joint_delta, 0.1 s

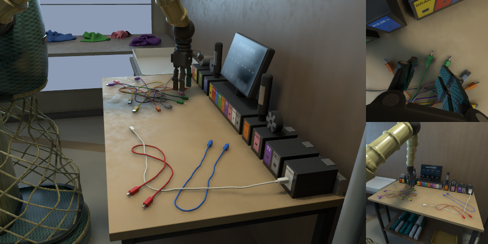R joints 127 11 27 100 -45 -42 78, 751 -78 64, -1 0 -100, -53 -85 0, 56. Torso joints 660. Base. Camera 564 -1401 523, 13 89 -43, 99 -13 2

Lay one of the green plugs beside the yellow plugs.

R498499498499500502502500 B500500500
